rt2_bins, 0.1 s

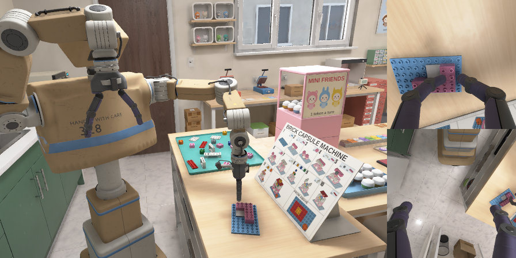R 343 -55 419, 0 0 -100, 0 100 0, 126, tips 0 -74 146, 0 74 147. L 437 346 64, 1 1 -100, -69 73 0, 17, tips 0 18 146, 0 -16 147. Base. Camera 1002 -283 629, -76 57 -33, 61 79 -4

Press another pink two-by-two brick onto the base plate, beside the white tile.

0 128 128 128 128 128 128 0 128 128 128 128 128 128 109 136 131 128 128 129 216 128 128 128 128 128 128 128 128 128
